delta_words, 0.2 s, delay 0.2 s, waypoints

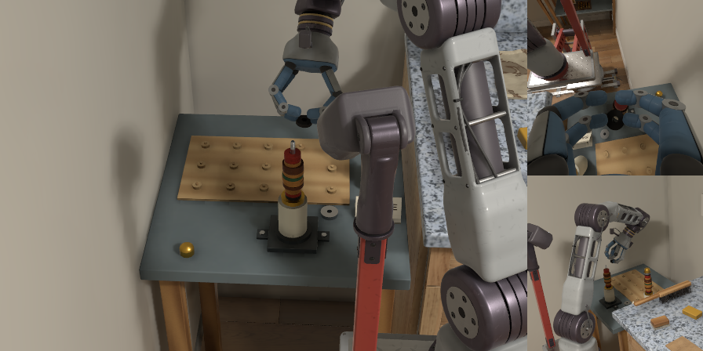R 45 873 1195, -16 71 -68, -98 0 22, 9, tips 18 -17 128, 18 8 128, -18 18 131, -18 -18 131. Camera 1118, -1 64 77, 100 2 0

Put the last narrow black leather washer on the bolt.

R left 35 up 30 near 39 cw 17 close 1t500500500i500500500m500491496r500508496
